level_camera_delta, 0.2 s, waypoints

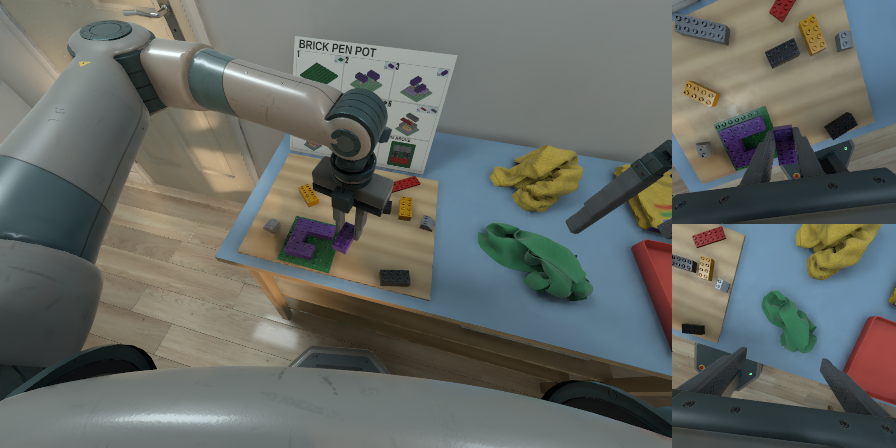R 438 333 214, 0 100 0, 100 0 -7, 128. L 27 472 296, 1 100 1, 89 0 -47, 30. Camera 569, 0 84 55, 100 0 0

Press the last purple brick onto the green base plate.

R500500500500500500500 L450514504499480501490
